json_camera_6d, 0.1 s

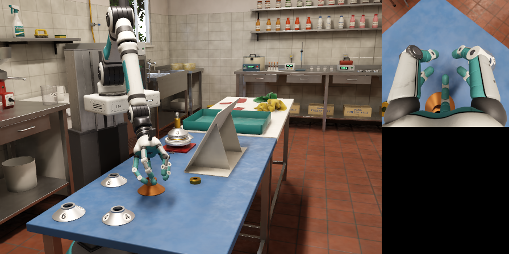R -118 167 1172, 28 85 -44, -76 48 44, 54, tips 0 -35 146, 34 -11 146, 21 29 146, -21 28 147, -34 -11 147. Base. Camera 543, -2 -97 -24
{"arm": {"position": [-0.118, 0.167, 1.172], "rotation": [-0.590, -0.208, -0.780, -0.756, 0.481, 0.443], "gripper": 0.054, "thumb": [0.000, -0.035, 0.146], "index": [0.034, -0.011, 0.146], "middle": [0.021, 0.029, 0.146], "ring": [-0.021, 0.028, 0.147], "little": [-0.034, -0.011, 0.147]}, "base": [0.000, 0.000, 0.000]}

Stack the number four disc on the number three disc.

{"arm": {"position": [-0.118, 0.170, 1.167], "rotation": [-0.590, -0.212, -0.779, -0.756, 0.483, 0.441], "gripper": 0.054, "thumb": [0.000, -0.034, 0.146], "index": [0.033, -0.010, 0.146], "middle": [0.020, 0.028, 0.147], "ring": [-0.021, 0.028, 0.147], "little": [-0.035, -0.011, 0.147]}, "base": [0.000, 0.000, 0.000]}
